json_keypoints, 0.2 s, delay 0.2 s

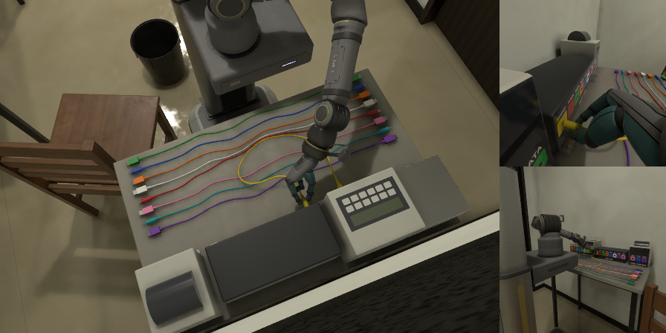R 530 1 54, 66 -4 -75, -8 -100 -2, 3, tips 11 29 104, 13 50 106, 6 38 53. Base. Camera 732 -175 974, -34 9 -94, 37 93 -5
{"arm": {"points": [451.5, 5.7, 144.3, 531.1, 12.3, 54.1, 529.2, -10.3, 53.6], "thumb": [11.1, 28.6, 104.4], "index": [13.0, 49.9, 106.3], "middle": [5.7, 38.1, 52.8]}, "base": [0.0, 0.0, 0.000]}

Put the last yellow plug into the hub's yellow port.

{"arm": {"points": [449.9, 3.7, 143.9, 530.0, 17.0, 54.2, 527.8, -14.0, 53.1], "thumb": [12.0, 22.5, 104.4], "index": [12.5, 56.8, 105.4], "middle": [5.7, 38.6, 54.2]}, "base": [0.1, 0.0, 0.000]}
